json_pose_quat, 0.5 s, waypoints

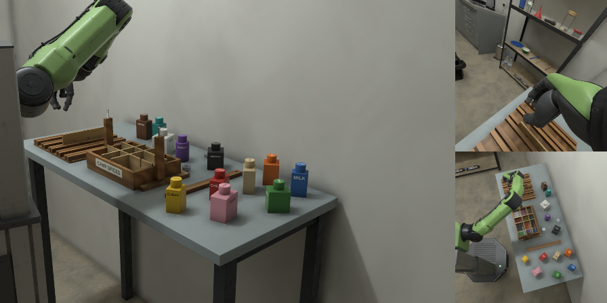R 524 -336 164, -8 16 -98, 81 58 3, 21, tips 15 29 124, 24 65 125, 6 65 125, -10 40 66. Base. Camera -1137 16 557, 81 -50 -32, -51 -86 4
{"arm": {"position": [0.524, -0.336, 0.164], "rotation": [0.071, -0.452, -0.887, -0.054], "gripper": 0.021, "thumb": [0.015, 0.029, 0.124], "index": [0.024, 0.065, 0.125], "middle": [0.006, 0.065, 0.125], "ring": [-0.010, 0.040, 0.066]}, "base": [0.000, 0.000, 0.000]}

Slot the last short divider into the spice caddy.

{"arm": {"position": [0.553, -0.398, 0.118], "rotation": [0.040, -0.562, -0.824, -0.056], "ring": [-0.010, 0.040, 0.065]}}
